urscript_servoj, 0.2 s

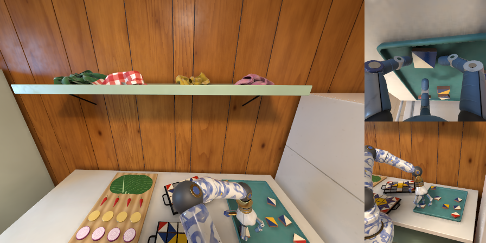R joints -35 63 -69 111 58 52 -22, 468 -163 22, -6 -24 -97, 81 -59 9, 60, tips 0 -38 140, 33 19 140, -33 19 140. Torso joints 504. Base. Camera 33 154 769, 94 3 -35, 4 -100 0
servoj([-0.6122, 1.0995, -1.1963, 1.9304, 1.0116, 0.9034, -0.3885])
rq_move(147)
set_thumb([0.000, -0.038, 0.140])
set_index([0.033, 0.019, 0.140])
set_middle([-0.033, 0.019, 0.140])
set_torso([0.504])
set_base([0.000, 0.000, 0.0000])

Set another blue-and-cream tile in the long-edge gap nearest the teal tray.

servoj([-0.6188, 1.1036, -1.1985, 1.9322, 1.0108, 0.8981, -0.3829])
rq_move(153)
set_thumb([0.000, -0.036, 0.138])
set_index([0.031, 0.018, 0.137])
set_middle([-0.030, 0.018, 0.137])
set_base([0.000, 0.000, 0.0001])
